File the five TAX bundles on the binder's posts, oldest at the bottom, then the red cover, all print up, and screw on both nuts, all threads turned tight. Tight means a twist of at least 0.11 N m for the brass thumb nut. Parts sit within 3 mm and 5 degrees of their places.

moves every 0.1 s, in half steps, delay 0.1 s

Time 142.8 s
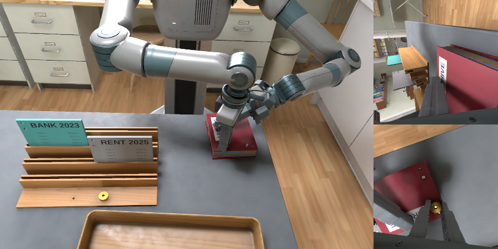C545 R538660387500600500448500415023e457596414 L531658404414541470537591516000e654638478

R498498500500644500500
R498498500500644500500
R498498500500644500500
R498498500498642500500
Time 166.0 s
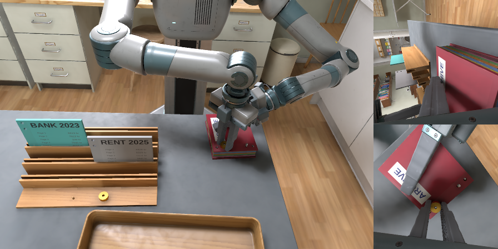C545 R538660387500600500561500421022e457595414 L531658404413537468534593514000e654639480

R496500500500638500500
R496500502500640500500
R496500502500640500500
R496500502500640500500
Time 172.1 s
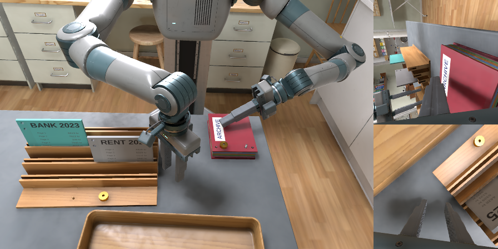C545 R498655356500600501428500570041e436594415 L537653405414542470538591517000e659633482

R364504458498436500500 L577506514
R363508466500440500500 L568516511
R369514476500446500500 L548522508
R381520483500454500500 L526526505
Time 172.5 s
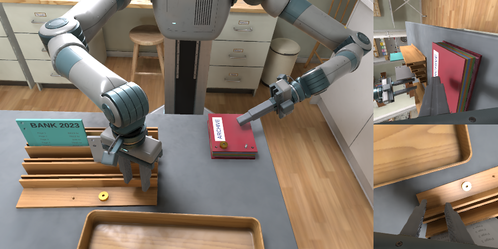C545 R475656348500600500407500537042e424594417 L551654407414541470538591517000e665627492

R404522490498464500500 L510522502
R432524495498476500500 L500518502
R460518500 L498510502
R482510501 L498506502
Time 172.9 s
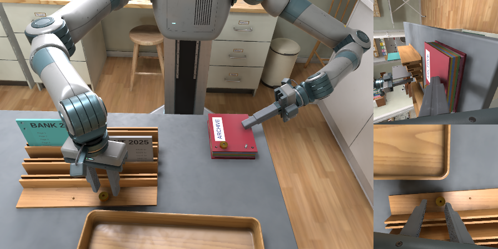C545 R457660345501600500401501514042e415595420 L555658408414541470538591517000e666628495

hold
R500500500500500502500
hold
hold
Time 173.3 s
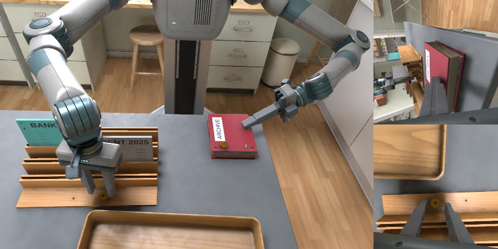C545 R455661345500600500401500512042e414596420 L555658408414541470537591516000e666628495

R498514502500500500494
R500530504
R500540504
R500534504
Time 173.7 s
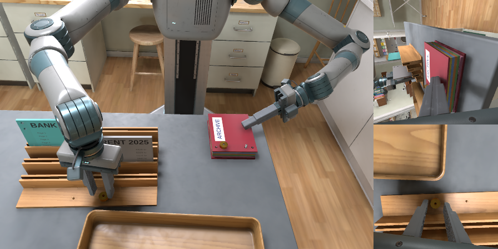C545 R455662345500600500401500512036e414597420 L555658408414541470537591516000e666628495

R498520502
R498508502
hold
R500500502500500500479
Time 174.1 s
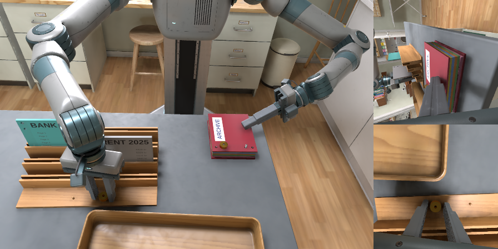C545 R455668345500600500401500512036e414599420 L555658408414541470537591516000e666628495

hold
hold
hold
hold
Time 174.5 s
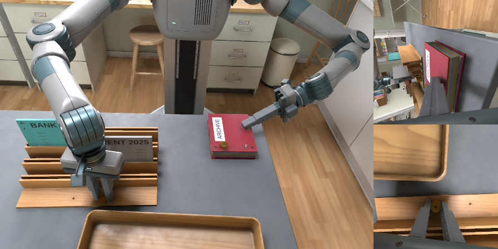C545 R455668345500600500401500512023e414599420 L555658408414541470537591516000e666628495

hold
R498482502
R502464502500494498500
R522446503500470500500
R546442508500440500500
R573450513500406500500
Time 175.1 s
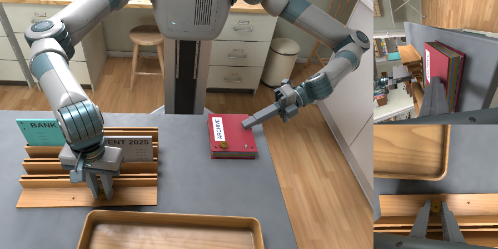C545 R456664345500600500400500508023e414597420 L555658408414541470537591516000e666628495

R589460518500386500500
R603472525500374500500
R609478531500370500500
R612484537500368500500
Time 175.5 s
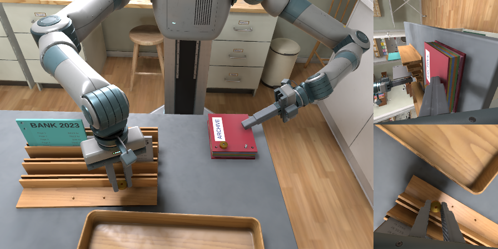C545 R468657347500600500410500456023e421593418 L555658408414541470537591516000e666628495

R614488543500368498500
R614492549500368500500
R616494553502368500500
R615496559502368500500
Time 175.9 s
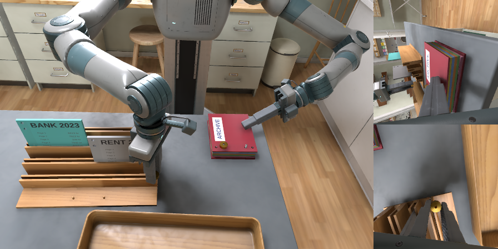C545 R490654355500600499477499403023e430591416 L555658408414540470537591516000e666628495

R615500561502368500500
R613502563500368498500
R613502565500368498500
R609500565500368498500
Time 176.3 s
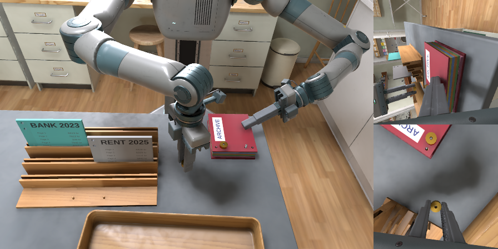C545 R511654365499600500554500416023e441591414 L555658408414540470537591516000e666628495

R607500563500368500500
R601498559500368500500
R599498559500368500500
R596498554500368500500
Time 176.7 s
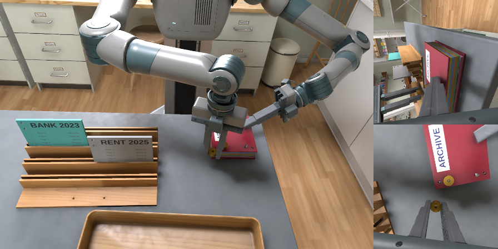C545 R527654374500600500595500470023e453591414 L555658408414540470537591516000e666628495

R592498550500368500500
R584498544500374500500
R574500539500384500500
R557506529500410500500
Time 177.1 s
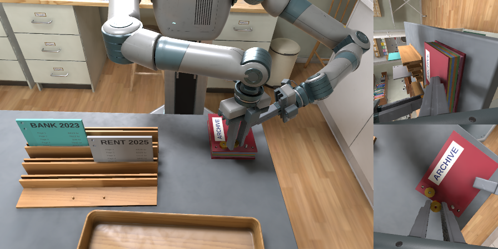C545 R546654384500600500584500555023e467590415 L555658408414540470537591516000e666628495

R539508520500436498500
R520506509500466498500
hold
R500500502
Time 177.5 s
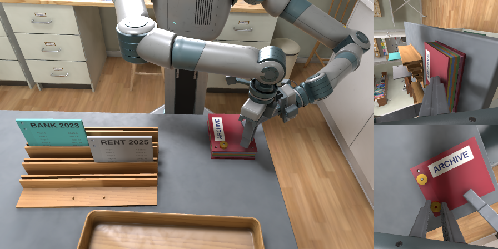C545 R555656388500600500552500586023e474590416 L555658408414540470537591516000e666628494

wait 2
R498498500
R496498496
R496500496500498500500
R498504498
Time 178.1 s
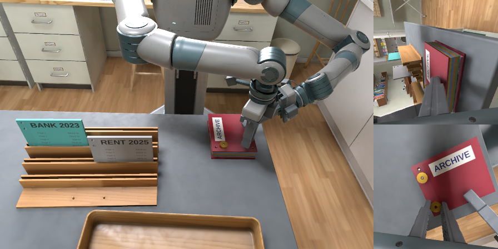C545 R555656388500600500550500586023e474591416 L555658408414540470537591516000e666628495

R498508500
R498510502
R498512502
R498512502
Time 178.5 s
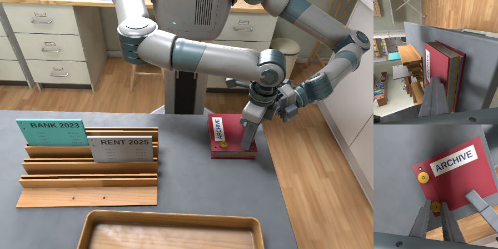C545 R555657387500600500550500587023e474591416 L555658408414540470537591516000e666628495

R498516502
R498516502500508500490
R496506502500548502500
R498504502500592500500
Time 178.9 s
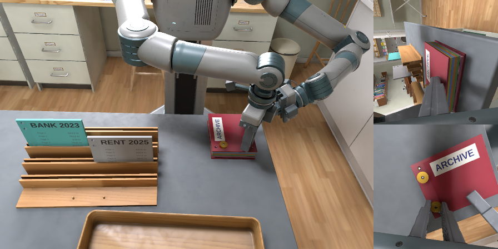C545 R555659387500600500550500586023e474592416 L555658408414540470537591516000e666628494

R498504502500626500500e504516502
R498504502500638500500
R498504502500640500500
R498504502500642500500
